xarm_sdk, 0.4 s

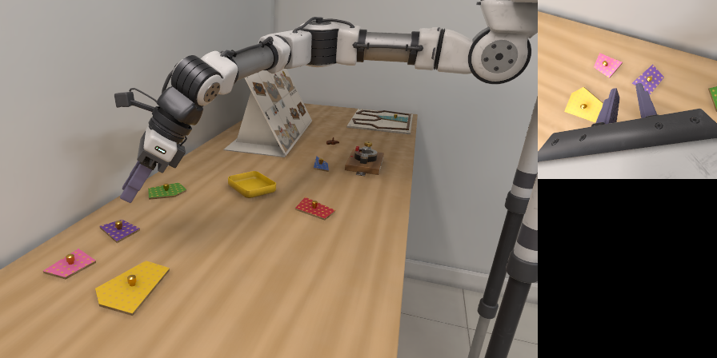R 771 486 907, 43 35 -83, 63 -77 -1, 30. Base. Camera 259 989 1217, 40 -83 -39, -90 -44 2
arm.set_servo_cartesian([771.2, 486.2, 907.4, -179.6, -33.6, 39.1])
arm.set_gripper_position(229)
base.move(0.0, 0.0, 0.0)

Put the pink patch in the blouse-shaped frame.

arm.set_servo_cartesian([791.8, 569.4, 881.1, -179.2, -34.8, 45.0])
base.move(-0.2, -0.2, 0.0)
